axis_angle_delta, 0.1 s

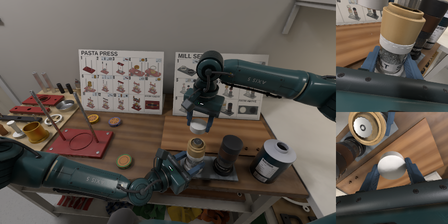R 435 -216 138, 1 0 -100, 68 74 1, 55. L 363 -182 55, 34 -92 -18, -94 -35 0, 51. Base. Camera 112 -22 498, 74 -20 -64, -26 -97 0

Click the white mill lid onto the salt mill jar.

right position: -3.4 1.7 3.9; rotation: 0.13 0.99 -0.09 0.3; gripper: 4.6
left position: 0.0 0.0 0.0; rotation: 0.18 0.93 0.33 0.2; gripper: 4.2
base: 0.0 0.0 0.0
